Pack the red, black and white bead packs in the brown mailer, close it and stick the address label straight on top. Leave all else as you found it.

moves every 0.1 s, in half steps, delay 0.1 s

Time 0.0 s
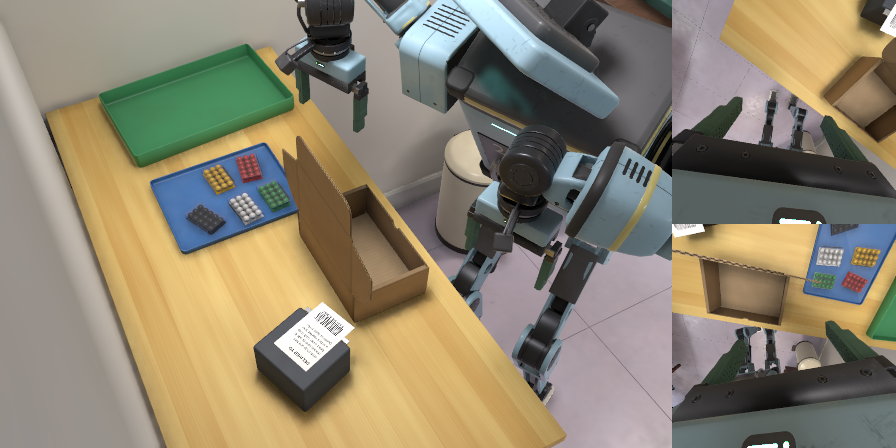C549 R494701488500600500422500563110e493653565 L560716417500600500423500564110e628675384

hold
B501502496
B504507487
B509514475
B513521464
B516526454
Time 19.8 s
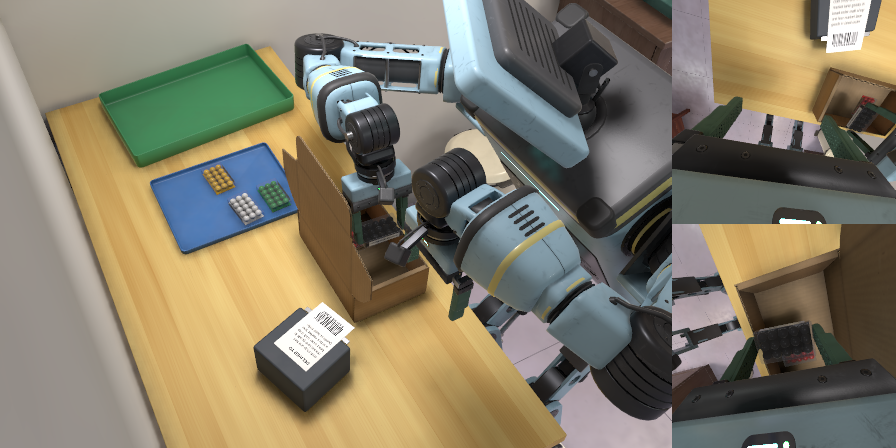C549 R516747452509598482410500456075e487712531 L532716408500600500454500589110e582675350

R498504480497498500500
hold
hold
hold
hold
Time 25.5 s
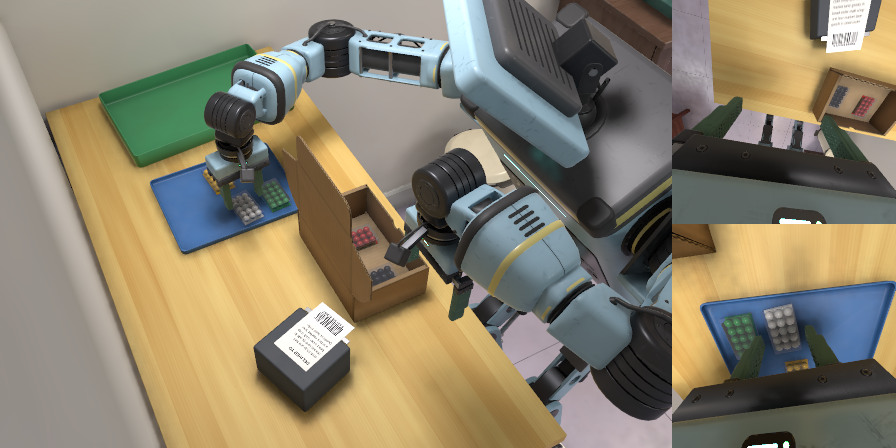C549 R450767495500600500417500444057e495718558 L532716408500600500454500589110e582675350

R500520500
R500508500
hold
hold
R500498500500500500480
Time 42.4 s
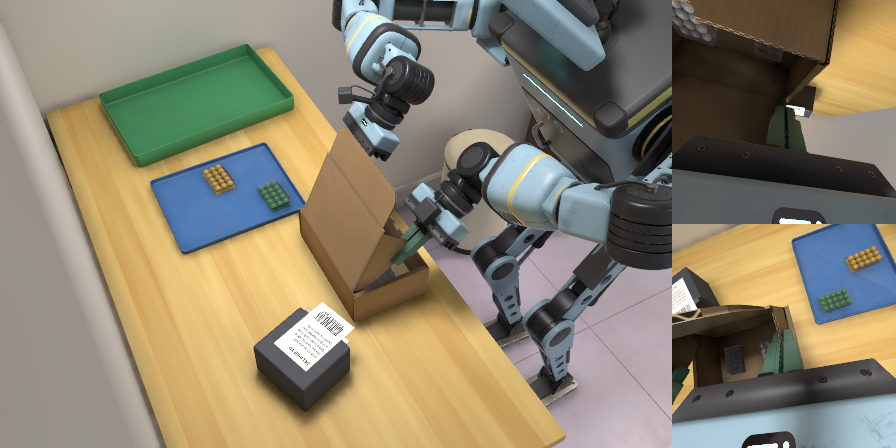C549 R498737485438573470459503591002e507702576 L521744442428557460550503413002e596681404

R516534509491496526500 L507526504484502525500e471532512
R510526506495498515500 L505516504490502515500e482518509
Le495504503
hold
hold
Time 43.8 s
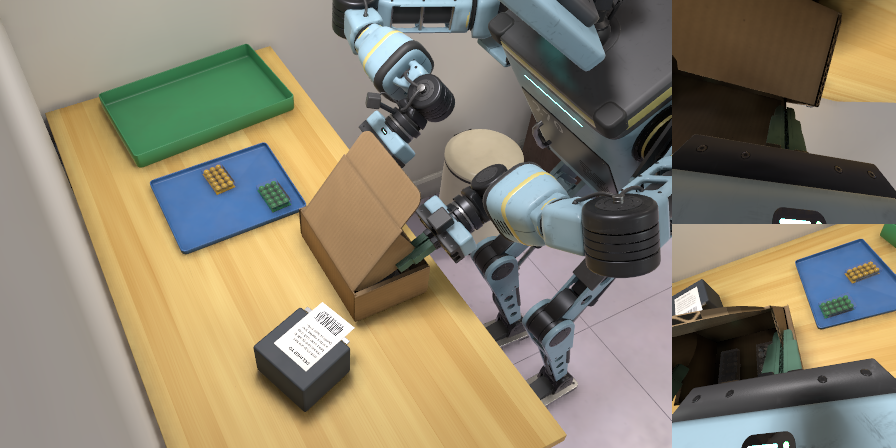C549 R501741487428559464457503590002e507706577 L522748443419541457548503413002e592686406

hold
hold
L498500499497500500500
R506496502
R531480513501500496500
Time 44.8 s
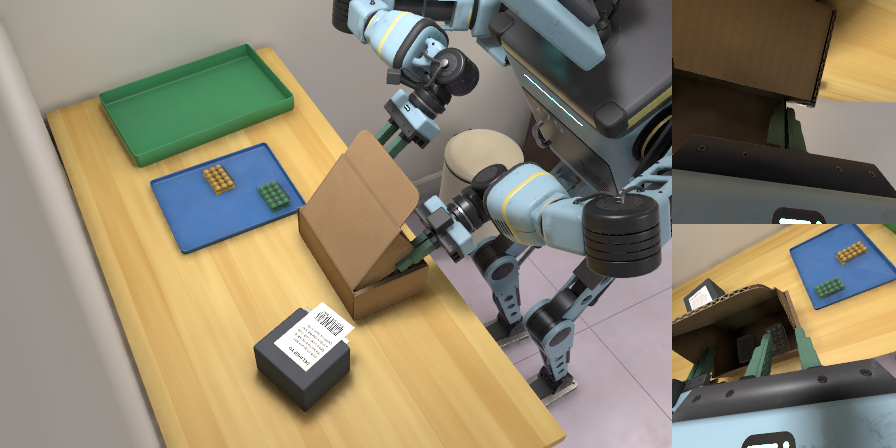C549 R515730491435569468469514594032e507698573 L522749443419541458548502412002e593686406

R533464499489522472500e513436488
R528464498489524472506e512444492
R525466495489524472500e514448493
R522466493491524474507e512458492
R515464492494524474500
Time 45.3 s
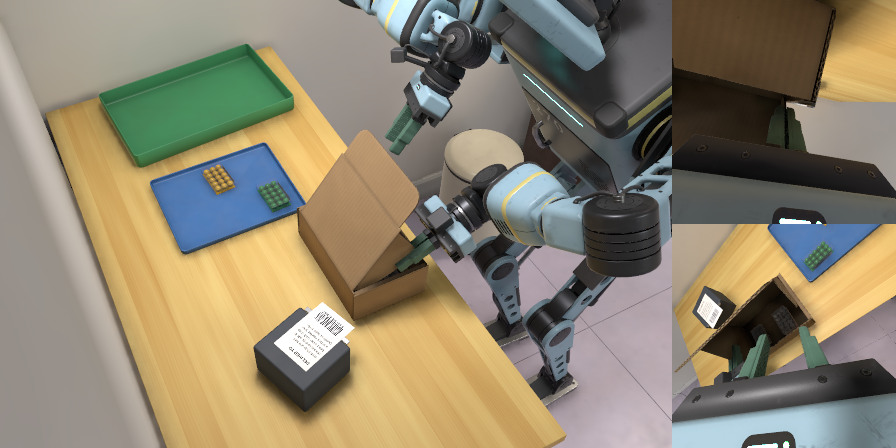C549 R523721490448581474496528596050e511683570 L522749443419541457548502412002e593685406

R511464491494526474506
R506466490494526476500e513466490
R502468486495526478507e515462492
R497466485497528476500e510478485
R493468484497528476508e507490480
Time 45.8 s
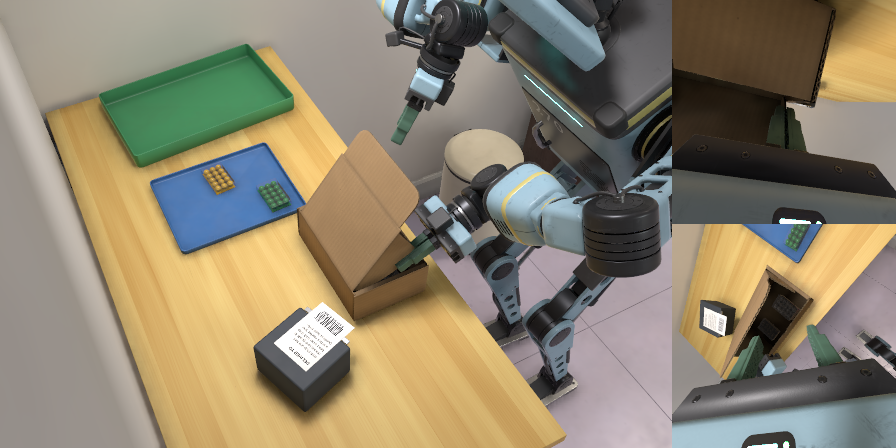C549 R524710486465592483531529591069e514677567 L522749443419541457548502412002e593685406

R487470481497528476500e507492477
R484474479498528477508
R480474475500528479500e512484473
R475476474501530480509e518474473
R469480471501530480500e517480467
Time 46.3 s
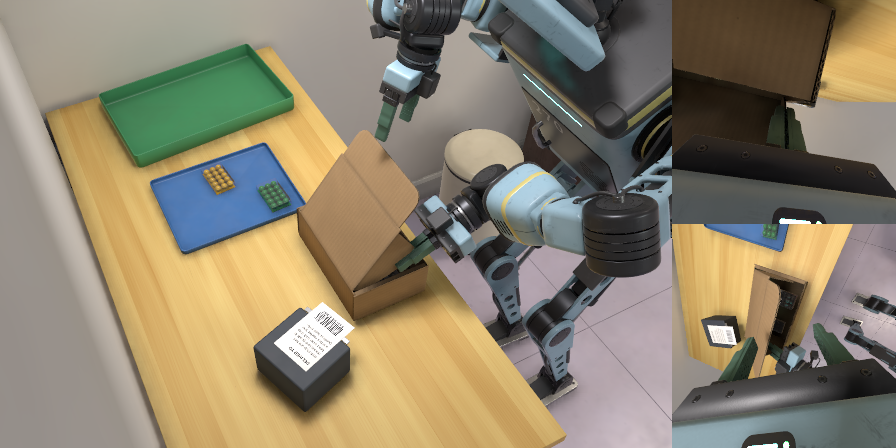C549 R520704481480597490557520580088e517673560 L522749443419541457548502412002e593685406

R465486470503530481500e514494459
R460496466504530480503e513504451
R457504461506530481500
R453514457507530482500
R452528454506530484500
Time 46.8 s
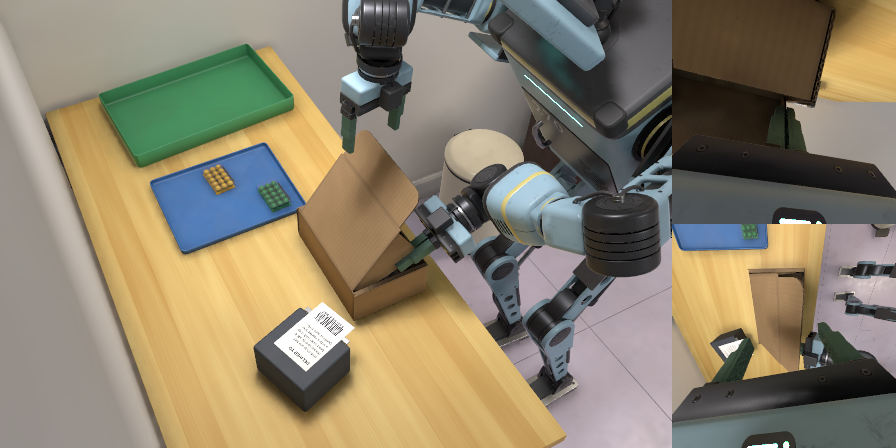C549 R509703471497600499580503560091e522673544 L522749443419541457548502412002e593685406

R460548455506528487500
R470562461506522487500
R500560484506514490500
R533552510505506491500
R540554521504500493500e465522541
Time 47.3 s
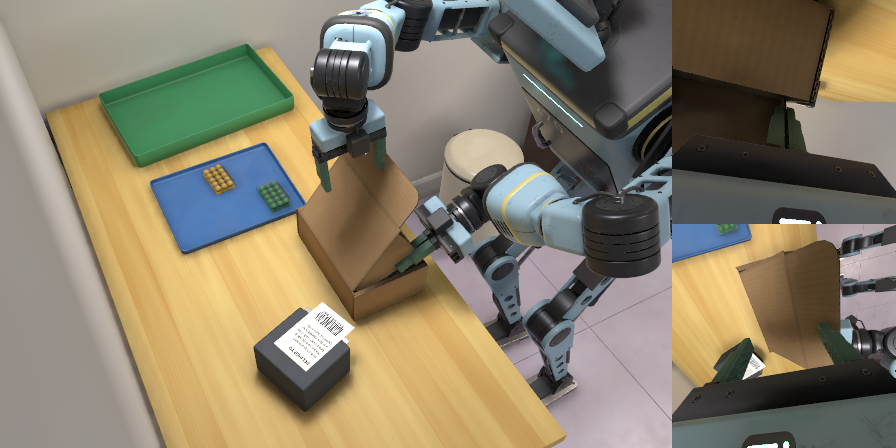C549 R507718464510599505589489545090e524683534 L522749443419541457548502412002e592685406

R530564517505498491497
R512574505505500491500
R495576496504500493486
R478572489506500490500
R466560484506500487500
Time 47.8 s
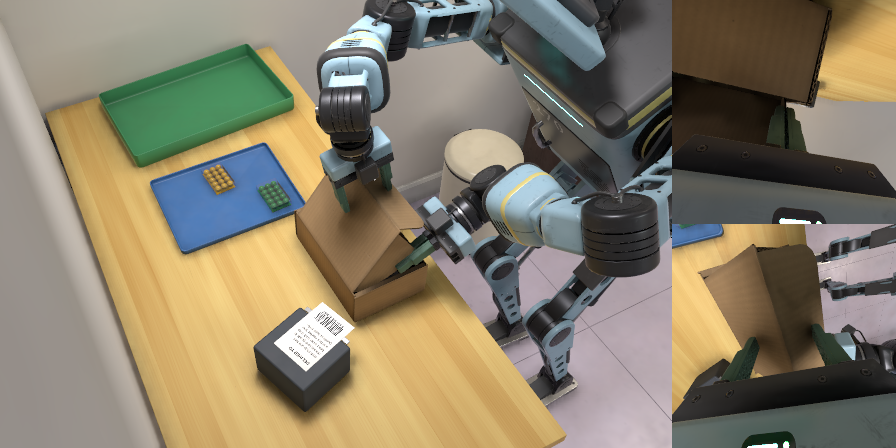C549 R509735466519598510587478544074e521692534 L522749443420541456548501412002e592686406

R476540488505500491500
hold
R497510500
hold
L499498502500502503516
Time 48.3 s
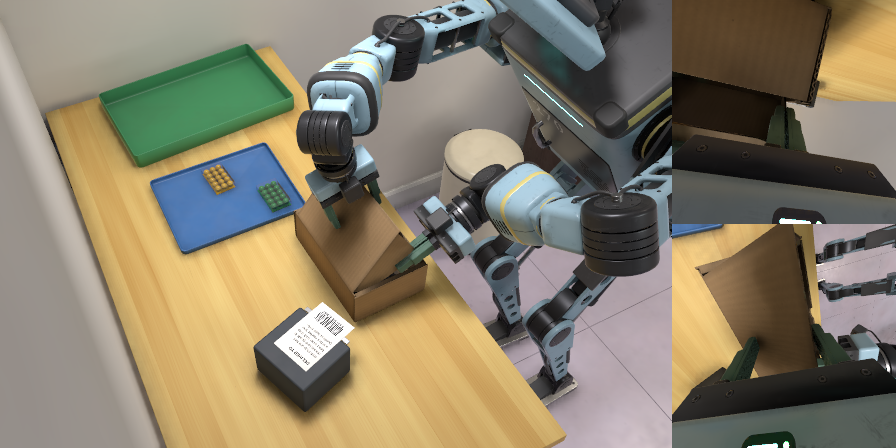C549 R506739464523597512586474544074e524695528 L522749443420541456548501413002e592685406

hold
hold
L501502498500500500500
L504500501
L530486515
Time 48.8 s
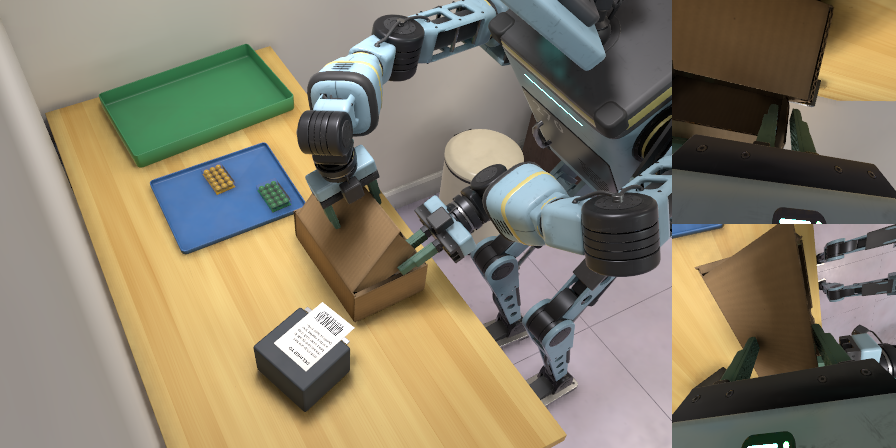C549 R506739464523597512586474544074e524695528 L522748443419541457548502412018e592685406

L557470525501500498500e509478502
L561468497506500490500e542466478
R499506502499500502497 L546474458511500478500e583464449
R503514503497500510500 L535480435512498473500e603478435
R506522505490500521500 L530480434512500473500e605506435
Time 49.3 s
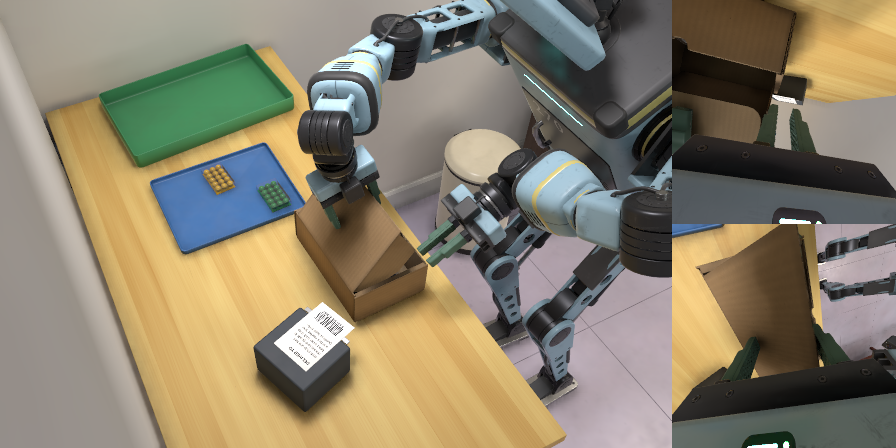C549 R506740464519598510587478544072e522695531 L536741438426553460548502413018e608679397

R510526506488500527500 L522484453511500481500e579508457
R512528508487500528500e472490558 L508494478e534500484
R510530506485500530500 Le505500497
R509532508487500528510
R512530508490500521500
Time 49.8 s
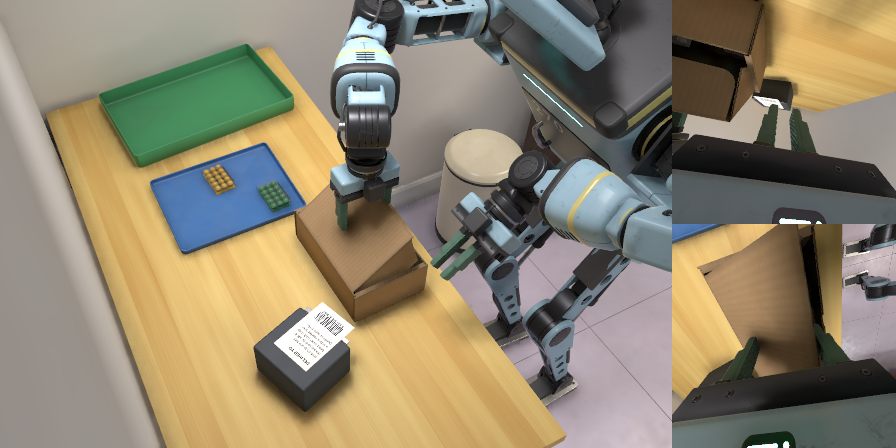C549 R509746466492600496589509546078e514693546 L539739432430561463548502413018e618680392

R515528507495500509523
R518526510502500494500
R521524513508500481509
R522528511511500478500
R515532507509500484500
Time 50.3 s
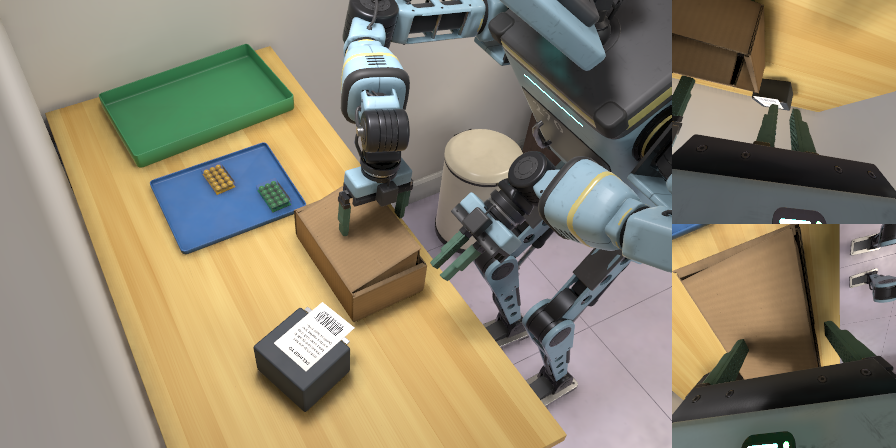C549 R514752468496600498589505545107e513696548 L538739432430561463549502413018e618680392

R507528504505500491500
R506516502
hold
hold
R503476503500498497496 L505500478
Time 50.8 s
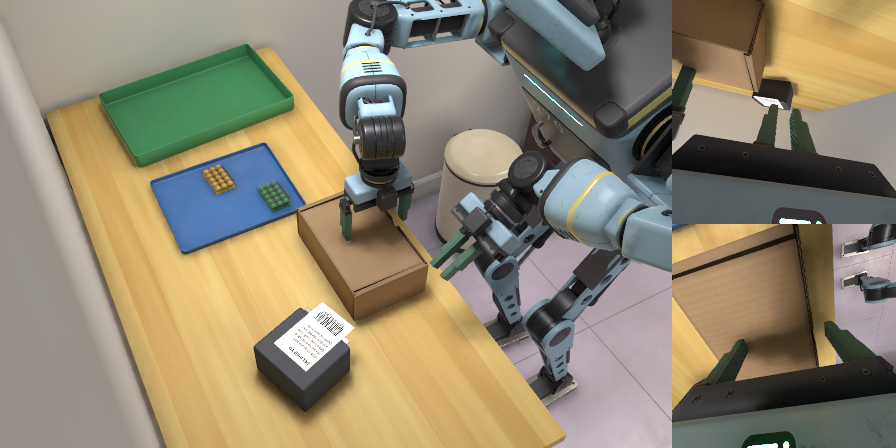C549 R515754469497600498589503545107e513697547 L538739432430561463549502413018e618680392

R502446501496494502489 L512500455
R496450499487492512500 L519498447e563526469
R494478498480492520493e493478533 L519498450e562536471
R488494495481490523500 L517500452
R485494493479490524491 L520500452
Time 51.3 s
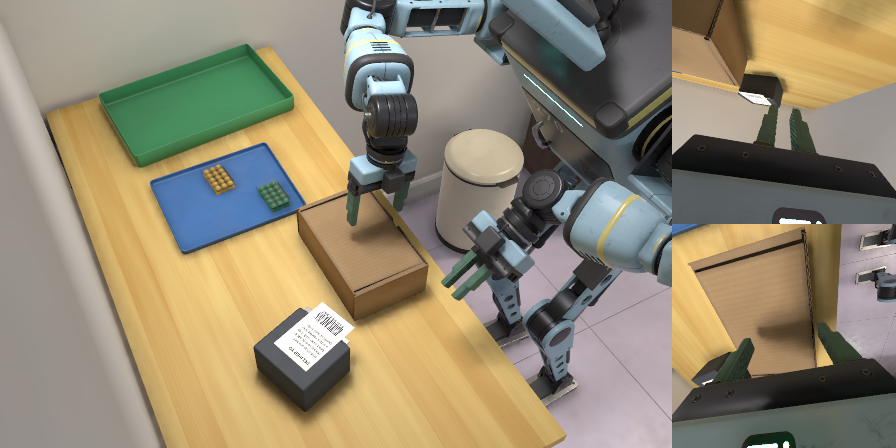C549 R513745468485598485584521550089e512692554 L543739419430561463548502413018e633687385

R485492487479490524500 L523500451
R483490480479490524490 L525500453e564534486
R480492475481490526500 L525500453498500499500e562534489
R478492468481492526487 L525500453
R474490460479492527500 L526500454
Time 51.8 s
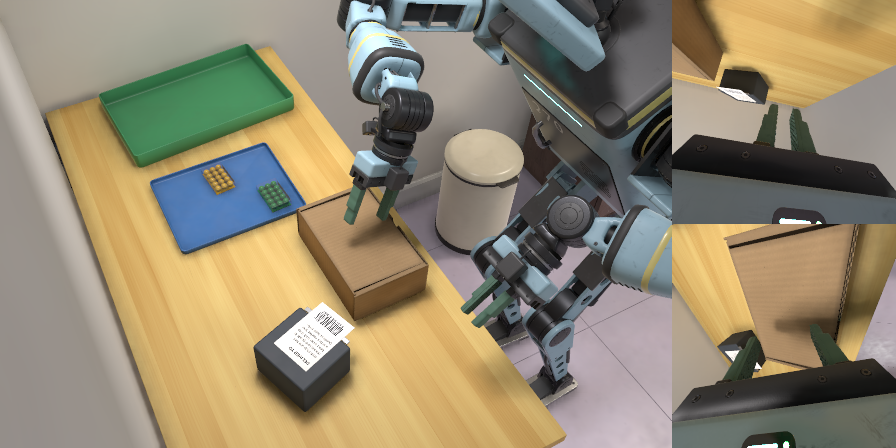C549 R508743462465587464571549550057e511692558 L550739406431562463548501412018e651695382

R475490452481490528485 L526502454
R474490441482490527500 L526502454
R473494433482492527495 L527500452
R480502422481494528500e506556453 L527500452
R488506416483494530500e509584447 L528502455
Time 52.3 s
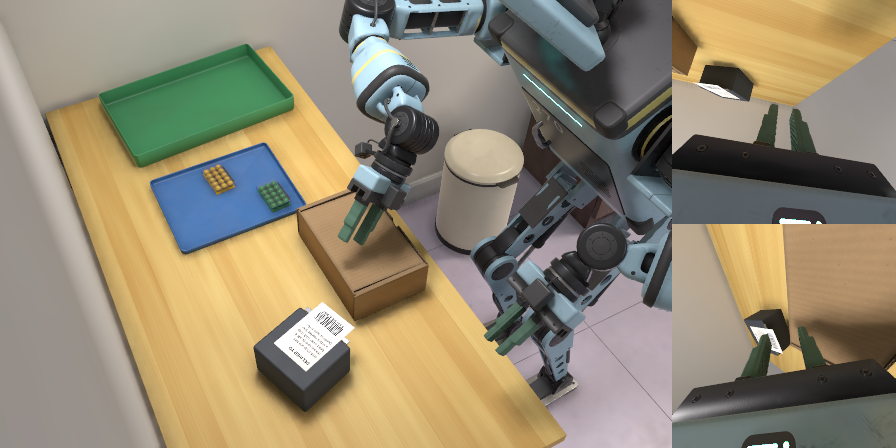C549 R502741442447565445549576543038e512698550 L558739392431561463548501412018e667702384

R503518416483494530500e518596439 L526504454
R515526424484494528500e524594444 L524502457
R515516452490496518500e519560466 L515500473
hold
hold
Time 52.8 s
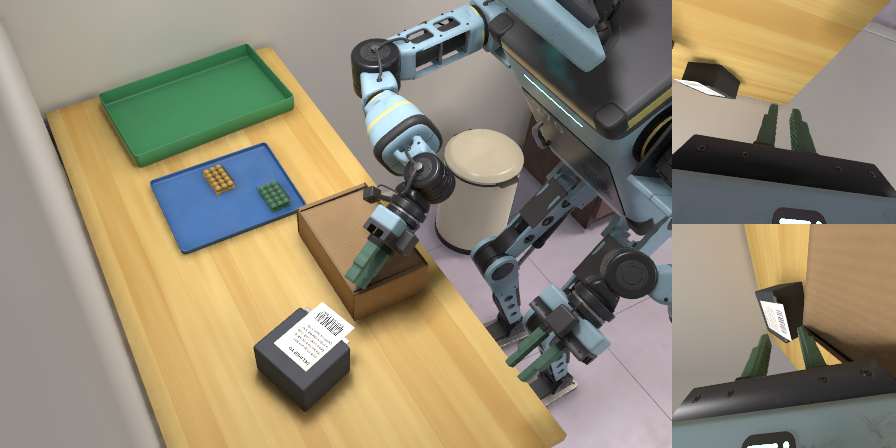C549 R505744429440550437535586537038e516716539 L562739385431561463548501412018e675707386

hold
R500502500
hold
R500502500
hold
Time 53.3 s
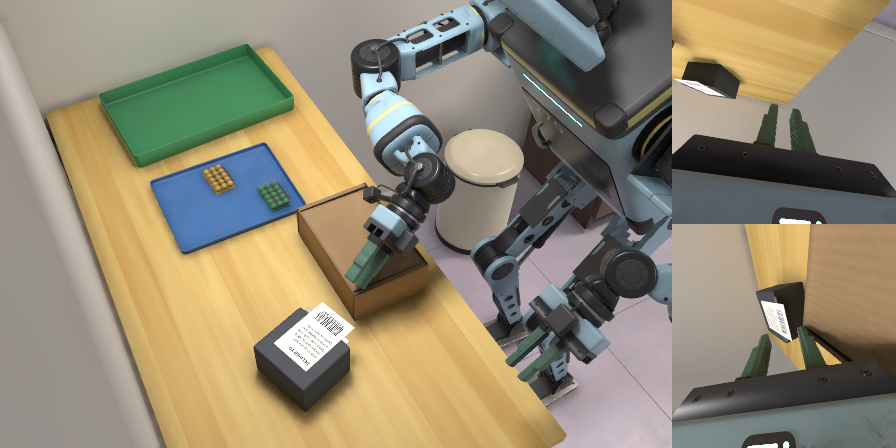C549 R505745429440550437535586537038e516716539 L562739385431561463548501413018e675707386

R498502499
hold
hold
hold
R487512476499500502500e513528482
R474526454e527550465
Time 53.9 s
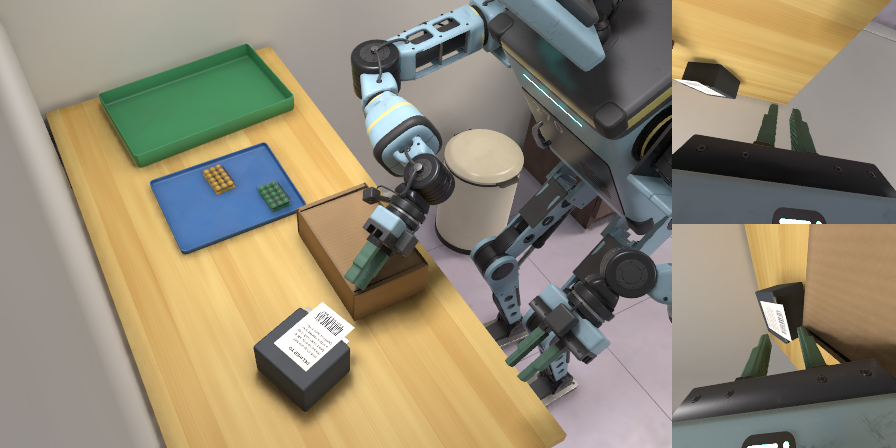C549 R504745429440550437534587536038e517719537 L562739385431561463548501413018e675707386

R469534453e530550465
R468534460e529542469
R472540465e529538469
R468548470501500498494
R473546479
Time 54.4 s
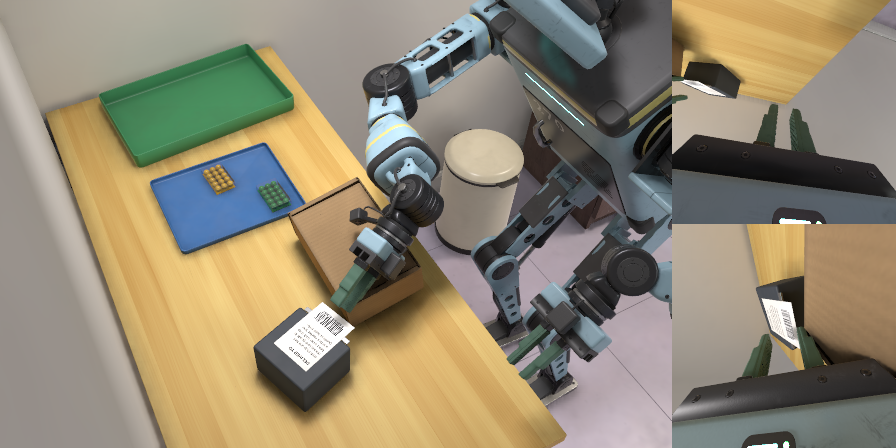C549 R498748418441550437534587536036e524726529 L563739386430561462548501413018e675707386

R479538487499502502482
R484528494499502502500
R484508491497502503489
hold
hold
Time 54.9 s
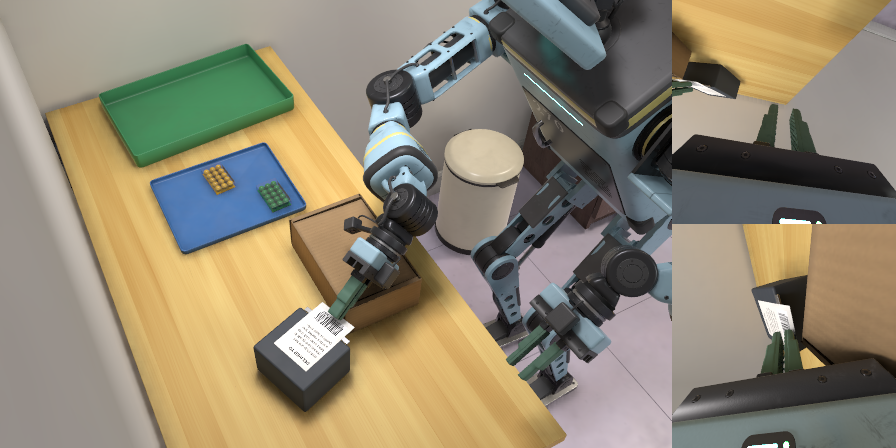C549 R495751416440550438535586536000e525727528 L562739385431562462548501413018e675707386

hold
hold
hold
R495478496
R492450494
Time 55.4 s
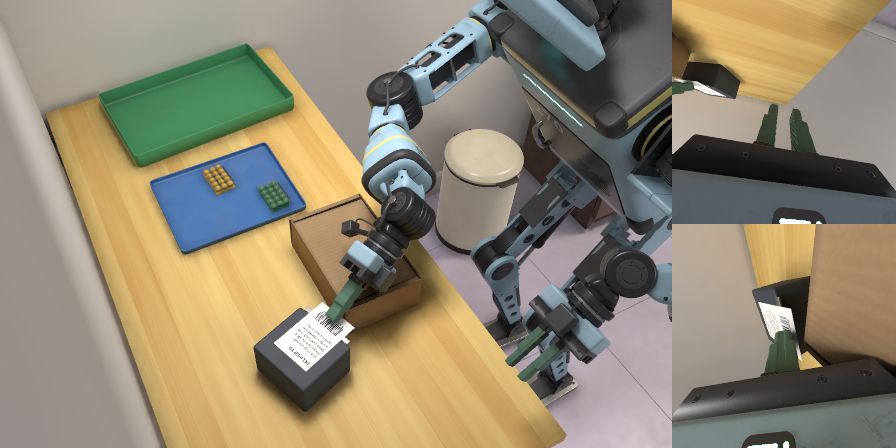C549 R494750415440550438535587536000e525727527 L562739385431561463548501413018e675707386

R500422497e493456496
R506410505500496500500e486450504
R509420518504486498500e478460523
R506444526505474497500e468472544
R506466534507468495500
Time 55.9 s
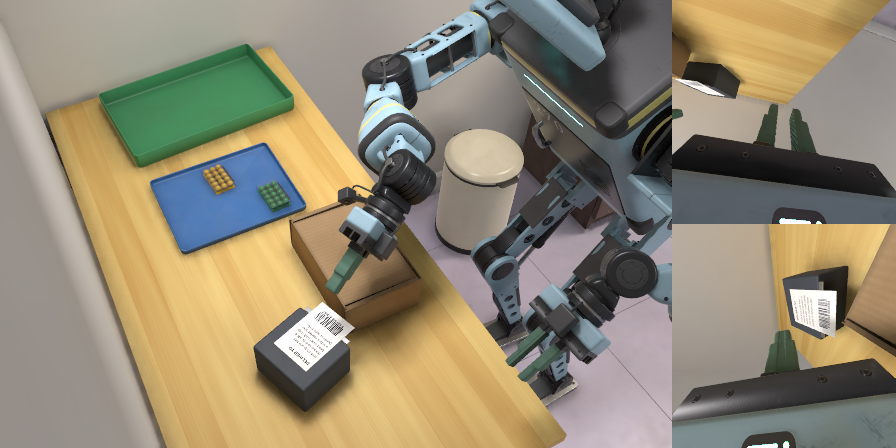C549 R495730418447552433531585541000e520716532 L562739385431561463548501413018e675707386

R507478538507464495500 L500500500
R509484542505462497500
R508490546505464497500
R509496547503464497500
R511498549501462496500
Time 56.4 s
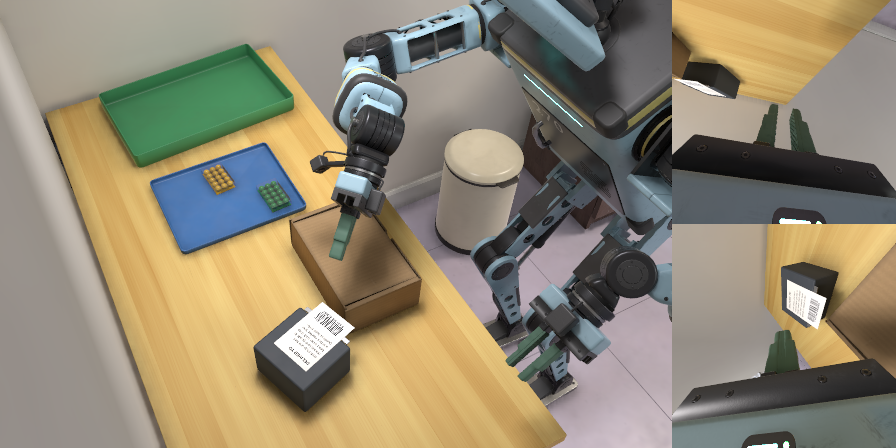C549 R497726430474557422517582554000e512716548 L562739385431561463548501412018e675707386

R510502550501462498500e482506561
R508502552501464498500
R508506552500464497500
R510508550497462497500
R508510549496462499500
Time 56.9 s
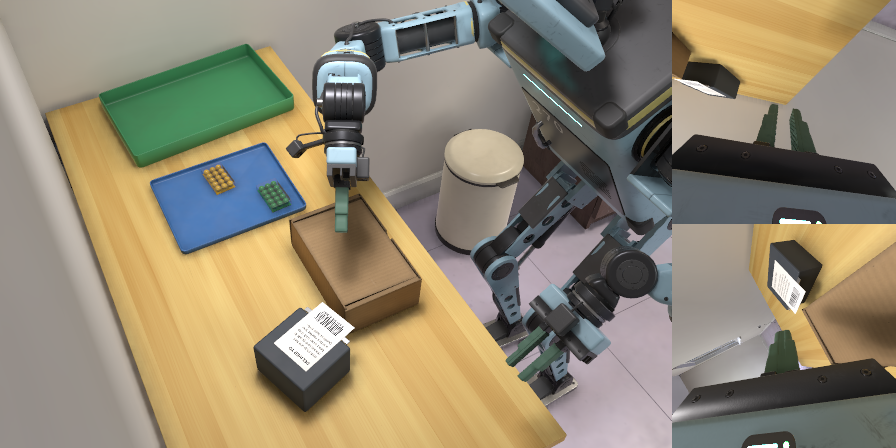C549 R500727444503557418499582557000e509720563 L562739385431561463548501412018e675707386

R507510548496464499500
R506510545496464499500
R506512542493464499500
R503514537491464498500
R501512533491466498500
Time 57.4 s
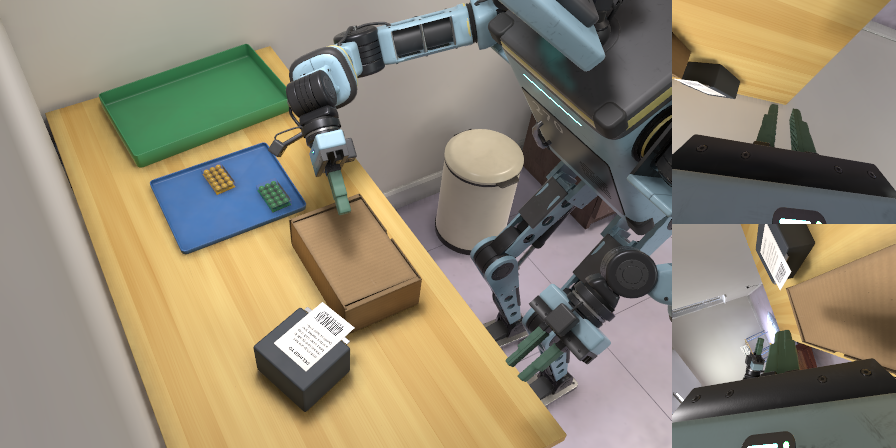C549 R501730457532552421481586548000e509727569 L562739385431561463548501413018e675707386

R503506518496480499500
R500504506
R500500500500498500500
R500500500
hold
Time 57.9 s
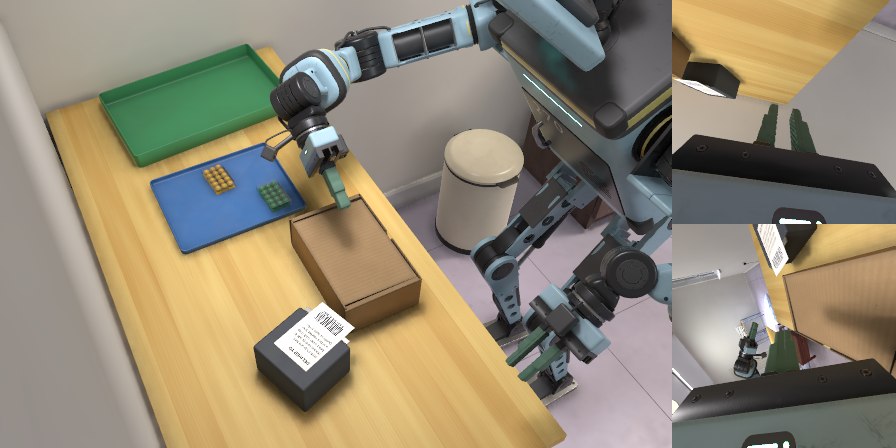C549 R501731459540550423478587544000e510729568 L562739385431561463548501413018e675707386

R500502500502500501500 L497502503498502499506
R496504507507500504500 L487508512495512490500
R494506513513502506510 L473516522491520482513
R493508518515502507507 L467518527490526478500
R493508518515500507500 L467520527488528477506
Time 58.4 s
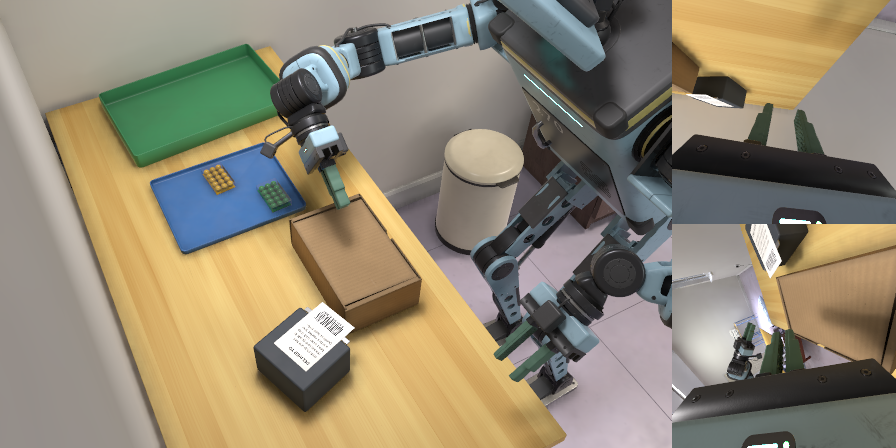C549 R500732462537557427474582551008e509726569 L557742389433567468536492407031e668703384

R493506518515500507500e495472506 L467518527488528480500
R494506519516500509504e495472506 L468518528490528481506
R494506519516500509500 L468518528490528481500
R493508518516500506505 L468520528490528481507
R492506519516500506500 L468518528491530482500
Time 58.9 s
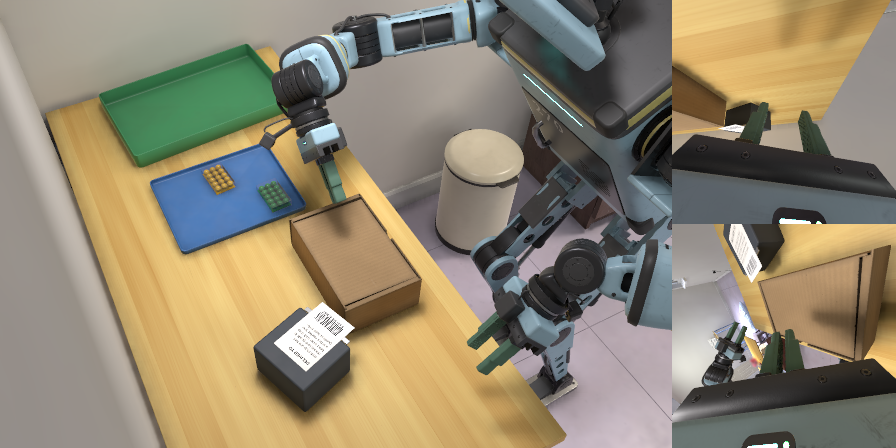C549 R498734467532570436469572562010e508720570 L548747396440577478507478403050e654697382

R492506519515500507500 L468518528491532482506
R493506518515500507500 L469518527490532484500e449478504
R493506518515500507500 L468518528492530485507e447476507
R493506518516500509500 L468516528493532486500
R493508520518500507504 L469518527495532485505
